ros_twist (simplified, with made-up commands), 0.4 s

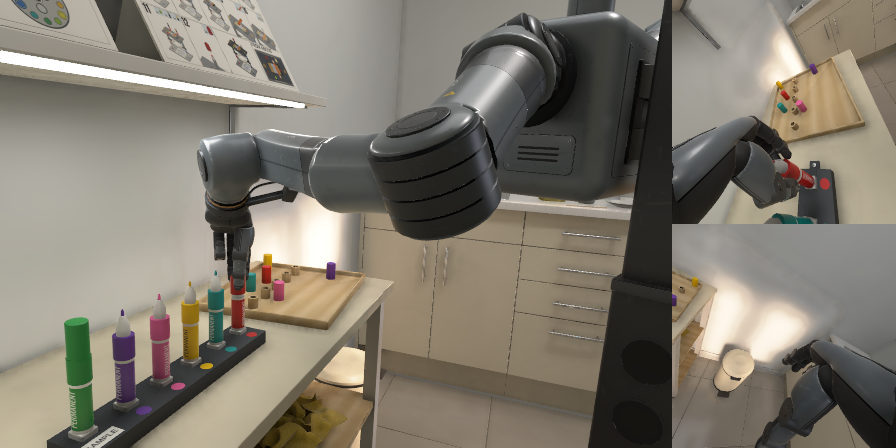R 380 -424 282, 0 -1 -100, 100 -1 0, 96, tips 17 -13 122, 29 106 123, 6 107 125, -18 107 121. L 417 382 120, -2 1 -100, -84 55 2, 28, tips 16 -24 123, 25 -69 125, 6 -69 125, -13 -40 61. Base. Camera -230 814 358, 69 -70 -18, -71 -71 4

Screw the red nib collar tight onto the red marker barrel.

right_twist: {linear: {x: 0.000, y: 0.000, z: 0.000}, angular: {x: 0.00, y: 0.00, z: 0.00}}
right_gripper: {position: 0.096}
right_thumb: {thumb_x: 0.000, thumb_y: 0.000, thumb_z: 0.000}
right_index: {index_x: 0.000, index_y: 0.000, index_z: 0.000}
right_middle: {middle_x: 0.000, middle_y: 0.000, middle_z: 0.000}
right_ring: {ring_x: 0.000, ring_y: 0.000, ring_z: 0.000}
left_twist: {linear: {x: 0.003, y: 0.000, z: 0.002}, angular: {x: 0.00, y: -0.01, z: 2.01}}
left_gripper: {position: 0.029}
left_thumb: {thumb_x: 0.000, thumb_y: 0.000, thumb_z: 0.000}
left_index: {index_x: 0.000, index_y: 0.000, index_z: 0.000}
left_middle: {middle_x: 0.000, middle_y: 0.000, middle_z: 0.000}
left_ring: {ring_x: 0.001, ring_y: -0.001, ring_z: 0.007}
cmd_vel: {linear: {x: 0.000, y: 0.000}, angular: {z: 0.000}}
